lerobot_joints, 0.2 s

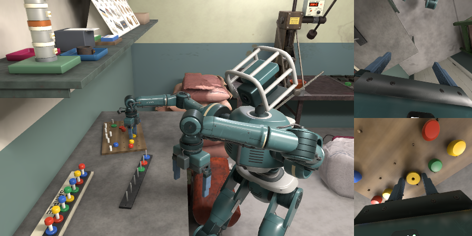R joints 88 112 -86 81 -90 93 29, 193 -697 29, -1 0 -100, -87 -49 1, 45. L joints 124 12 -102 68 -58 98 -125, 492 43 232, 0 0 -100, 0 100 0, 110. Torso joints 246. Base. Camera 1004 509 752, -64 -66 -40, -72 70 0
{"right_j1.pos": 88.2, "right_j2.pos": 112.4, "right_j3.pos": -86.2, "right_j4.pos": 81.1, "right_j5.pos": -90.3, "right_j6.pos": 92.8, "right_j7.pos": 29.5, "right_grip.pos": 41, "left_j1.pos": 123.6, "left_j2.pos": 12.1, "left_j3.pos": -102.2, "left_j4.pos": 68.2, "left_j5.pos": -58.0, "left_j6.pos": 98.1, "left_j7.pos": -125.1, "left_grip.pos": 100, "t1.pos": 245.6, "forward.pos": 0.0, "left.pos": 0.0, "turn_left.pos": 0.0}

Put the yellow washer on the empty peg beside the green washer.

{"right_j1.pos": 88.2, "right_j2.pos": 112.4, "right_j3.pos": -86.2, "right_j4.pos": 81.1, "right_j5.pos": -90.3, "right_j6.pos": 92.8, "right_j7.pos": 29.5, "right_grip.pos": 27, "left_j1.pos": 123.6, "left_j2.pos": 12.1, "left_j3.pos": -102.2, "left_j4.pos": 68.2, "left_j5.pos": -58.0, "left_j6.pos": 98.1, "left_j7.pos": -125.2, "left_grip.pos": 100, "t1.pos": 245.6, "forward.pos": 0.0, "left.pos": -0.1, "turn_left.pos": 0.0}
